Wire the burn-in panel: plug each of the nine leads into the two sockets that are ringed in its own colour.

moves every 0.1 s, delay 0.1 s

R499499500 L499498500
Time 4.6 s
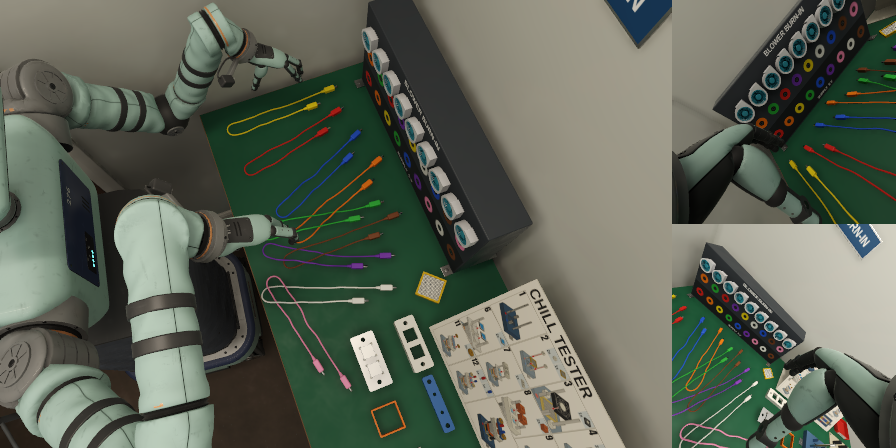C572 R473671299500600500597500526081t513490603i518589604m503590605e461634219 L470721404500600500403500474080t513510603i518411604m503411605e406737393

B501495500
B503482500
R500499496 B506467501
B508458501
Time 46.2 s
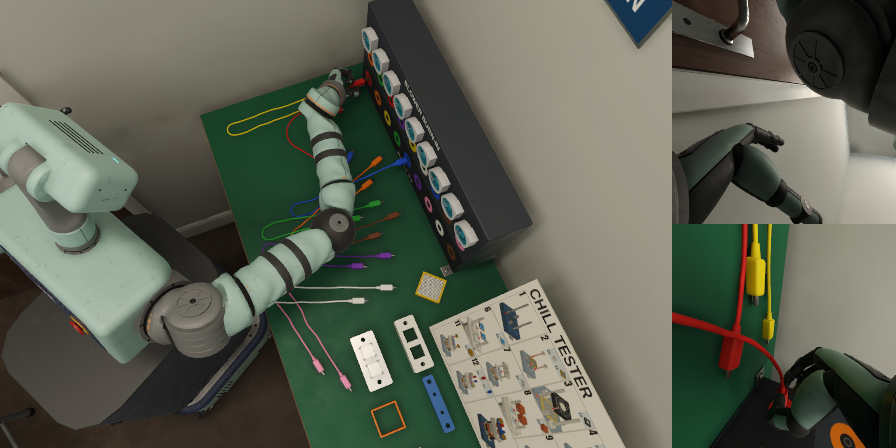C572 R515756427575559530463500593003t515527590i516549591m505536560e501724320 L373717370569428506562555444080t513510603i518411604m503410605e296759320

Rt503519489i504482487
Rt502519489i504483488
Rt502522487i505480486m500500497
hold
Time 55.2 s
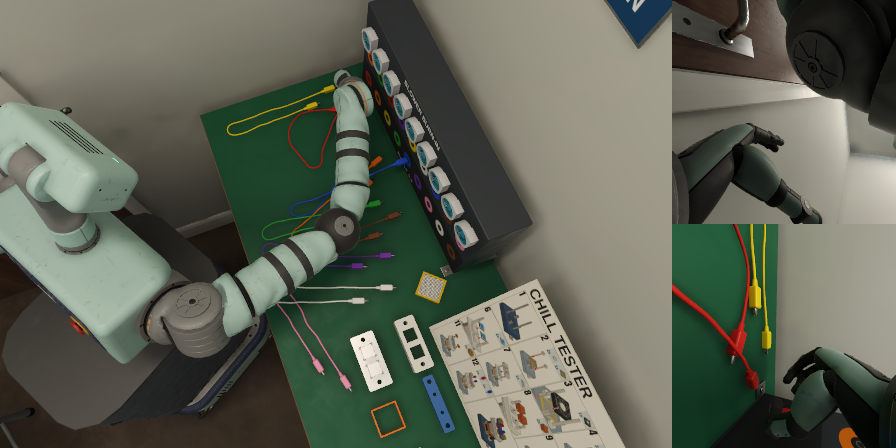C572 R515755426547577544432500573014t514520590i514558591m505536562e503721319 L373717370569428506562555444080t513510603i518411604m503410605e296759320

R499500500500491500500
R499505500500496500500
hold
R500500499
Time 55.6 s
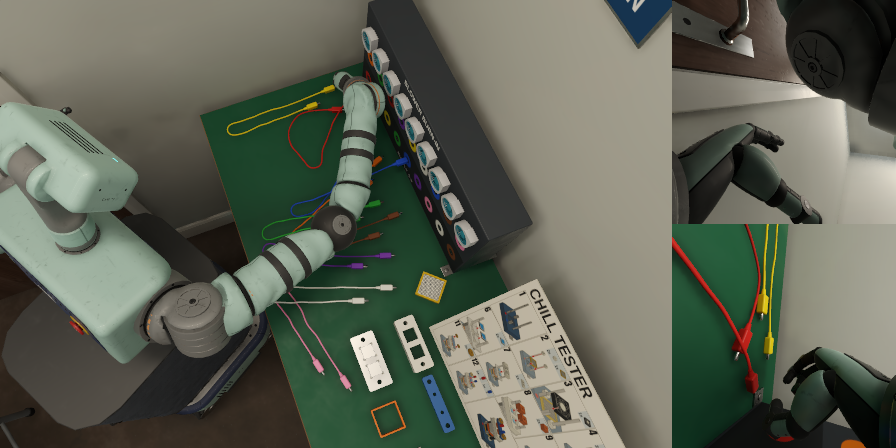C572 R514756427539577551421500562014t514520590i515558591m505536562e501722321 L373717370569428506562555444080t513510603i518411604m503410605e296759320

hold
hold
R498500499500502500500
R498503499500503500500
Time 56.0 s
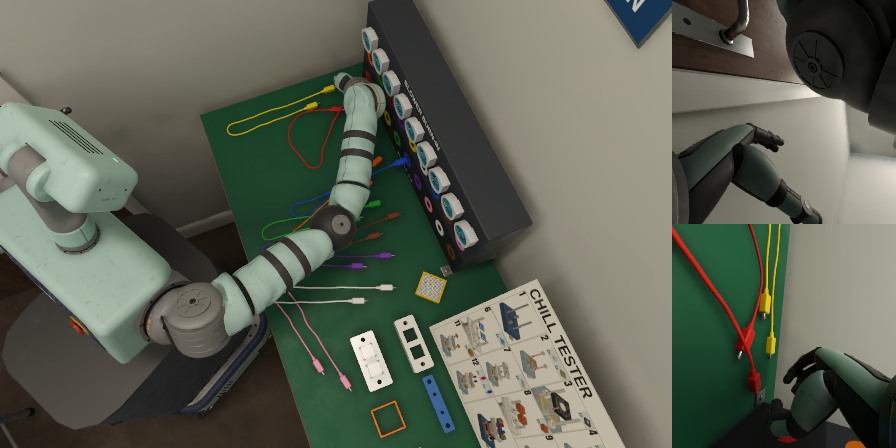C572 R514757427540577550422500563014t514520590i515558591m505536562e500723321 L373717370569428506562555444080t513510603i518411604m503410605e296759320

R498507498501506500500
R497510498501508500500
R498512499500508499500
R499513499500507499500
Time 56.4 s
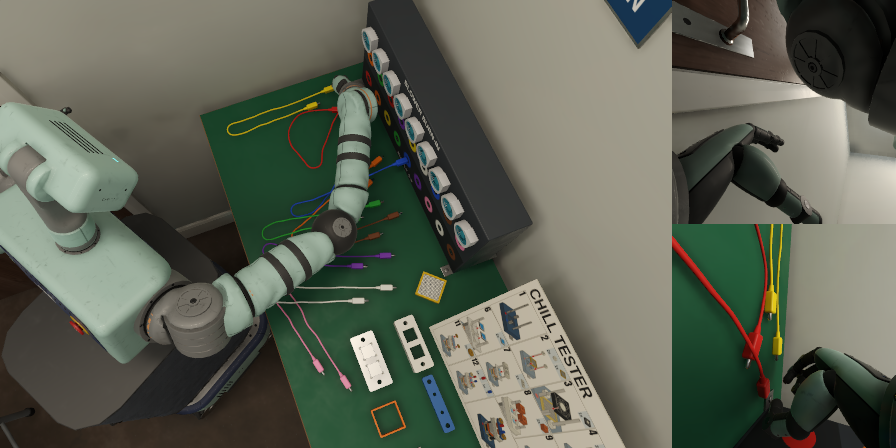C572 R513761426544576547428499569014t514520590i514558591m505536562e501724319 L373717370569428506562555444080t513510603i518411604m503410605e296759320

R499512499500504500500
R499509498
R499503498
R499499499
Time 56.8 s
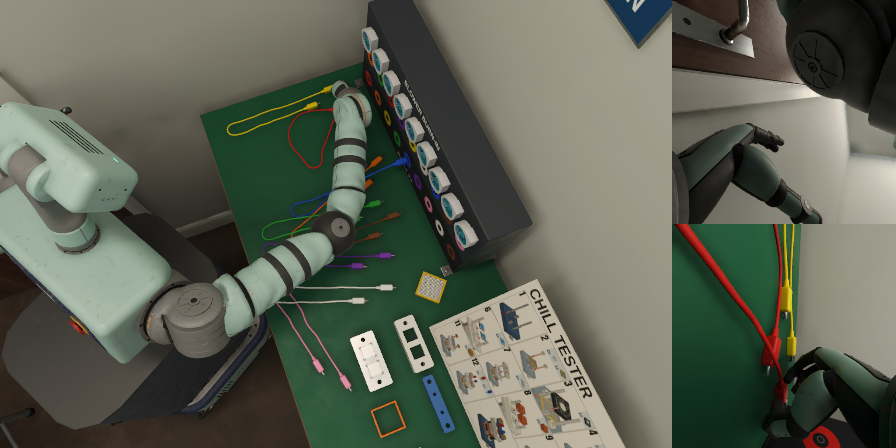C572 R513766426547577544432500573014t514520590i515558591m505536562e500727319 L373717370569428506562555444080t513510603i518411604m503410605e296759320

hold
Rt500505500i500495500
hold
hold
Ri500495500
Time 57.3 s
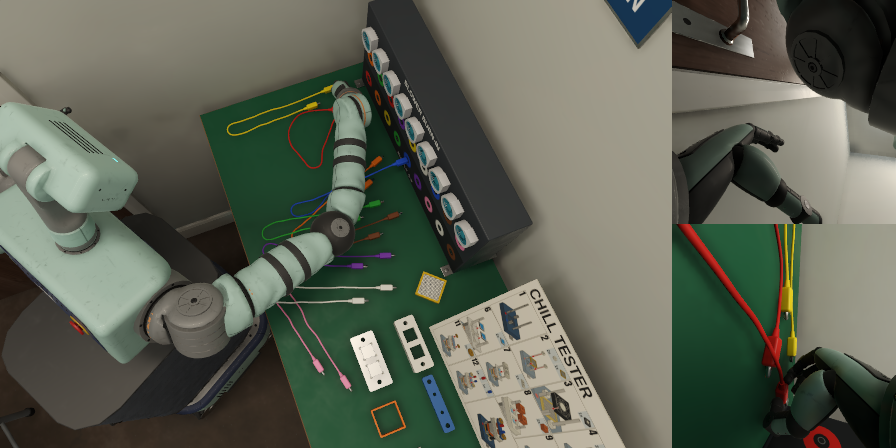C572 R513766426547577544432500573010t514523591i515555592m505536562e500727319 L373717370569428506562555444080t513510603i518411604m503410605e296759320

Rt500502500i501495500
Ri501495500
Rt500503500i501495500
Rt500503498i500496498
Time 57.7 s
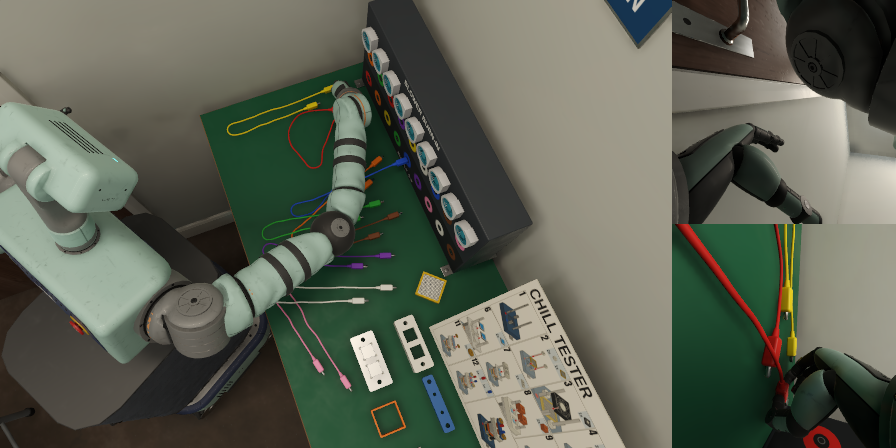C572 R513766426547576544432500573005t514526591i515550592m505536562e500727319 L373717370569428506562555444080t513510603i518411604m503410605e296759320

Rt501512493i502489492m500500498
Rt502519488i504482486m500500497
Rt503520488i505481485
Rt503521488i505479484m500500497
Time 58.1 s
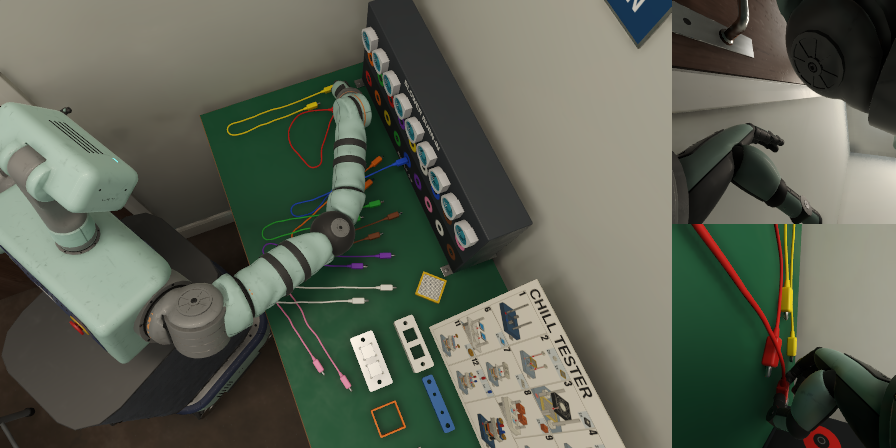C572 R513766426547577544432500573003t515527589i515549592m505536561e500727319 L373717370569428506562555444080t513510603i518411604m503410605e296759320

Rm500500497
hold
Rm500500497
hold
